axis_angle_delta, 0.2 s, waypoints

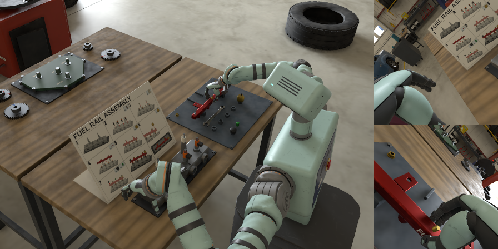R 533 -406 35, 0 0 -100, 100 -8 0, 17, tips 13 23 104, 20 53 105, 6 53 105. L 359 424 273, 0 0 -100, -100 0 0, 81, tips 13 10 103, 18 -89 104, 3 -89 105. Base. Camera -67 970 1170, 35 -67 -66, -87 -49 3

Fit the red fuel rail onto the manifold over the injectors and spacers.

right position: 0.0 0.0 0.2; gripper: 0.2; thumb: 0.1 1.7 -0.5; index: -0.1 -0.9 -0.3; middle: 0.0 -1.0 -0.4
left position: 0.0 0.0 0.0; rotation: -0.86 0.50 -0.05 0.1
base: 0.0 0.0 0.0
